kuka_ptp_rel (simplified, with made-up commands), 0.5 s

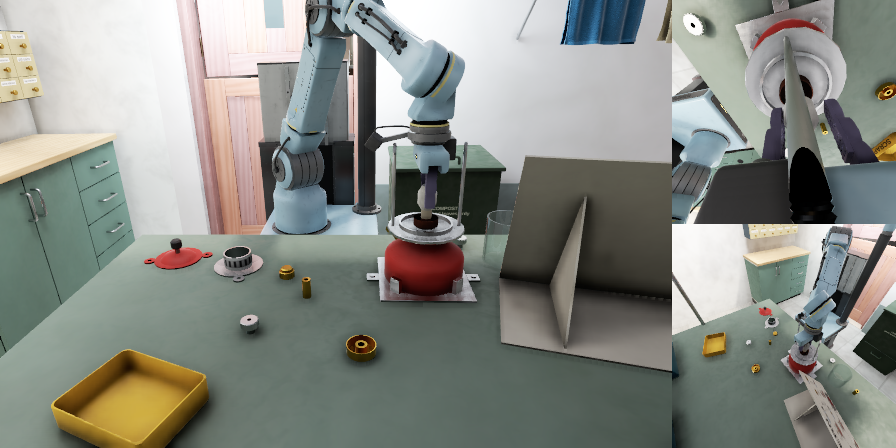R joints -40 22 -6 95 -18 74 -78, 464 285 162, 1 0 -100, 100 1 1, 40. Torso joints 391. Base. Camera 1184 180 405, -92 -7 -39, -6 100 -3

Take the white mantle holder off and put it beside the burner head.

PTP_REL {A1 0.01, A2 0.05, A3 0.03, A4 0.02, A5 0.03, A6 -0.02, A7 -0.02}
GRIP(25.6)
